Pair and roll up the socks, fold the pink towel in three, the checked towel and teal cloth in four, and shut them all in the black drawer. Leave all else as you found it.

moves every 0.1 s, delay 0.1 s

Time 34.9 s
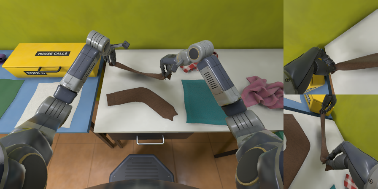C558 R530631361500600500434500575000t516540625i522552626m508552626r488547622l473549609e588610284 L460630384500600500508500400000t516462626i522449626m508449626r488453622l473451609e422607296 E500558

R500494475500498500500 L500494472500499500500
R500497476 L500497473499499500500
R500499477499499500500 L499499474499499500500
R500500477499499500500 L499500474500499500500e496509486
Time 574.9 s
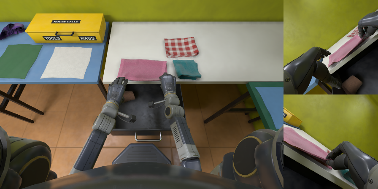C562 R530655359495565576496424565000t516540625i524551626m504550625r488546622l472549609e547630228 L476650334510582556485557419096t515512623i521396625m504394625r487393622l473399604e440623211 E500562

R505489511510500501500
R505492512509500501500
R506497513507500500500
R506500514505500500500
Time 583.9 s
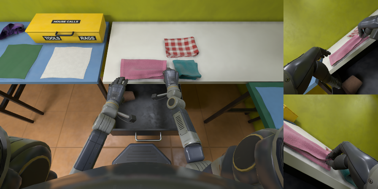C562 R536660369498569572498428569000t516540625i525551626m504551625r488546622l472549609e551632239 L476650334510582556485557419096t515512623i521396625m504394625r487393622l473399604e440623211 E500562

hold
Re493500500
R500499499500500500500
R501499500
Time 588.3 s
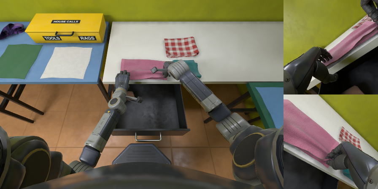C562 R536661367500600504501496600000t516541625i525551626m504550625r488546622l472549609e583619276 L478666361503582557495557418056t515488624i521417625m504418625r487417622l473415609e445632238 E500562

R500499499499500500500
R499498499498500500500
R499496500498500500500
R499494500498500500500 L499500499
R497496499497500500500
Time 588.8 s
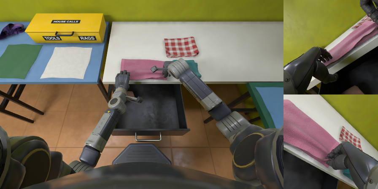C562 R535660367500600501501499600000t516541625i525551626m504550625r488546622l472549609e583617278 L478666361503582557495557418056t515488624i521417625m504418625r487417622l473415609e445632238 E500562

R495498498497500500500
R495500497497500500500
R496501497497500500500
R497502498497500500500
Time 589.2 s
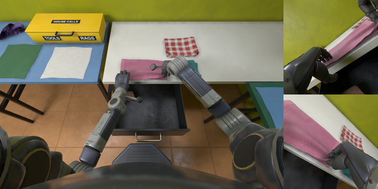C562 R534660366500600496501504600000t516541625i525551626m504550625r488546622l472549609e582616280 L478666361503582557495557418056t515488624i521417625m504418625r487417622l473415609e445632238 E500562

R499503499498500500500
R499503499499500500500
R499502499499500500500
hold
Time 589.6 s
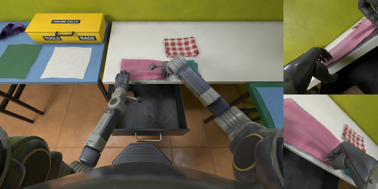C562 R533661366500600494501506600000t516541625i525551626m504550625r488546622l472549609e582616281 L478666361503582557495557418056t515488624i521417625m504418625r487417622l473415609e445632238 E500562

hold
R500500497t501523490m500494497r500501500
R500500496t500511495i496494498m500503500r499509501l498508502
R500500495t499488500i497514501m500519501r498524502l497520502
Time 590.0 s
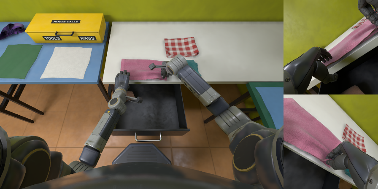C562 R533661366500600493501507600000t516541625i525551626m504550625r488547622l472549609e582616281 L478667361503582557495557418056t515488624i521417625m504418625r487417622l473415609e445632238 E500562

R500500495t499472500i499530501m500530501r499531501l500532500
R500500496t501470500i499528499m500527500r500521499
R500500496t500480499i498523496m501521499r502509498
R500500496t500493499i497514495m501513498r501507498l502506498 L500500500
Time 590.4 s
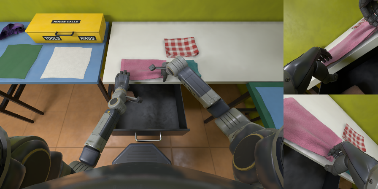C562 R533661364500600493501507600043t515518625i522575627m504576625r486576623l471579611e582617280 L478666361503582557495557418056t515488624i521417625m504418625r487417622l473415609e445632238 E500562

R500500496i497510497m501509499
R499500495r500504500
R499500495i499501500m500502500
R500499496i500498501m500499501
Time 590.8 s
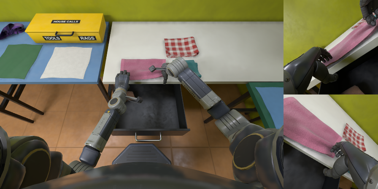C562 R533661362500600493501507600064t515511624i520590623m504589624r487583622l472585609e582618278 L478667361503582557495557418056t515488624i521417625m504418625r487417622l473415609e445632238 E500562

R500499496i500497501m501497501
R500500495i500495502m501496502
R500500495i500495501m501496501
R500499495i500495501m500496501
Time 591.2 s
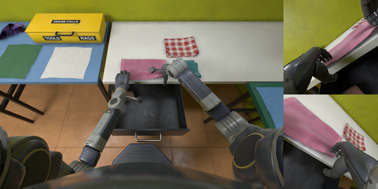C562 R533661361500600493501507600061t515511624i520587624m504587625r487583622l472585609e582619276 L478667361503582557495557418056t515488624i521417625m504418625r487417622l473415609e445632238 E500562

R499499495i501496501m500496500
R499500496i501496501m500497500e502499500
R500500496e503499500
R500500496m500498500
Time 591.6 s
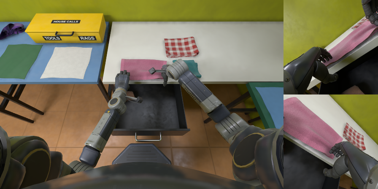C562 R533661359500600493501507600057t515511624i521583625m504583625r487583622l472585609e582619276 L478667361503582557495557418056t515488624i521417625m504418625r487417622l473415609e445632238 E500562

R500500495m500499500
hold
hold
hold
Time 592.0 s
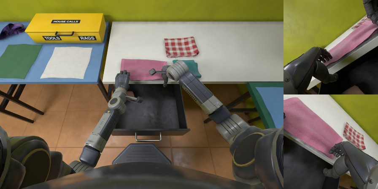C562 R533661358500600493501507600055t515511624i521581626m504581625r487583622l472585609e583619274 L478666361503582557495557418056t515488624i521417625m504418625r487417622l473415609e445632238 E500562

hold
Rm500501500
Ri499500500
R499500499501500500500t500493500i499508500m499509500r500507500l500504500 L500499499t500508500i500493500m500492500r500493500l500494500
R499500498503500500500t500491500i499512500m499512500r500509500l500506500 L500499499501500500500t500509500i500491500m500490500r500491500l500492499
R499500497507500500500i500512499m500512500 L500498498m500492500
R498500497511500500500i500508499m500508500l501502500 L500498497501500500500m500497500l500498499
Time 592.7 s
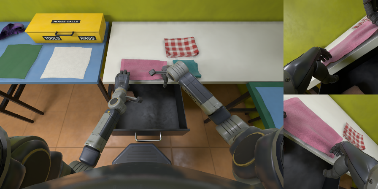C562 R533661358500600497501503600071t515504624i520590626m503591625r487590622l472591609e582621271 L478666361503582558495558418071t515496625i521410625m504410626r487409622l473408608e445632237 E500562

R497501497513500500500m500505500l500502499 L499497498502500500500
R497502498513499500500i501498500m500502500 L500499499502500500500
R498504499513499500500i501496500m500497500e491510473 L500500500502500500500
R498504500514499500500m500495500e489509472 L500501501502500499500
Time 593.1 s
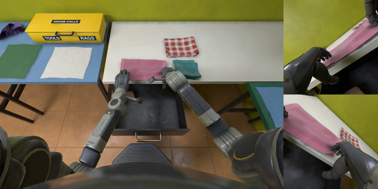C562 R532662358500599516500484599078t515502624i521594625m504596625r487592622l473590609e578626259 L478666360503580560495560420074t515497624i521409625m504408626r487408622l473410609e445632237 E500562

R498504500514499500500 L499501501502500499500
R498505499514498500500 L499500501502500500500
R499505499514498500500 L499501501503500500500
R499505500513499500500 L500502501503500500500
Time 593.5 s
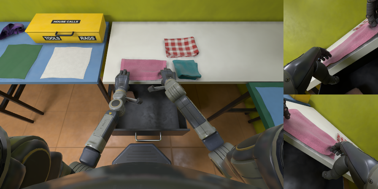C562 R531664359499593536498464593075t515502624i521592625m504592625r487592622l473590609e571630246 L478666361504578562495562422074t515497624i521409625m504408626r487408622l473410609e445632237 E500562

R499506501513500501500 L500502501503499500500
R499506501514500501500 L500502501504499500500
R499506501514499500500e495501491 L500502501504500500500
R499506501512499500500e499500496 L500502501504501500500
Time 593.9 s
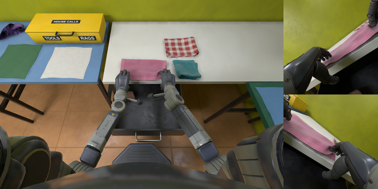C562 R531666361498584554498446584075t515502624i521592625m504592625r487592622l473590609e567630240 L478667362503575566496566425074t515497624i521409625m504408626r487408622l473410609e445632238 E500562

R499507500511499501500e502499499 L500502501503500500500
R500507500510500501500e504499503 L500503501503500499500
R499506500509500500500e504500505 L500504501503500499500
R499503500507500500500m501500500e503500505 L500504500502500500500
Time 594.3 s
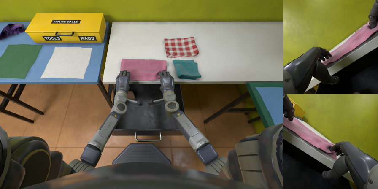C562 R530669361497575566497434575075t515502624i521592625m504592625r487592622l473590609e568630240 L478668363504572569496569428074t515497624i521409625m504408626r487408622l473410609e445632239 E500562

R500502500504500501500 L500503499
Ri499499501
Rm500499500
hold
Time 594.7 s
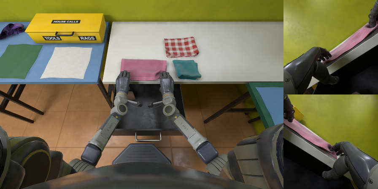C562 R530670362497571571497429571075t515502624i521592625m504592625r487592622l473590609e569630242 L478670363504571571496571429074t515497624i521408625m504408626r487408622l473410609e445632240 E500562

hold
R500501499i500499500 L500501498m500501500
R500502497 L500501497
R500502494501500500500 L500500493501500500500
R500501491m500498500 L500500490i500501500
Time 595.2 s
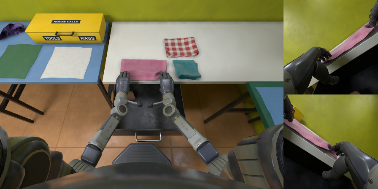C562 R530670361497570571497429570076t515502624i521592626m504592625r487592622l473590609e571630242 L478670362504570571496571430074t515497624i521408625m504408626r487408622l473410609e445632238 E500562

R500500490e514496502 L500500489
R500500490e515495503 L500500489501500500500
R499501490501499500500i500497500e511496502 L500500489
R499501490e509497500 L499500490501500500500
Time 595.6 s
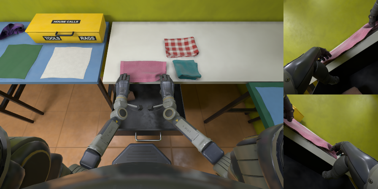C562 R530671357496569572497428569075t515502624i521592625m504592625r487592622l473590609e577628243 L478670358504570572496572431074t515497624i521408625m504408626r487408622l473410609e445631234 E500562

R500501490m500497500e509497501 L499500489501500500500
R500501490501500500500i500497500e510496502 L500500489i501502500m500502499
R500500491e510496504 L500500490501500500500
R500501492e508497504 L500500492
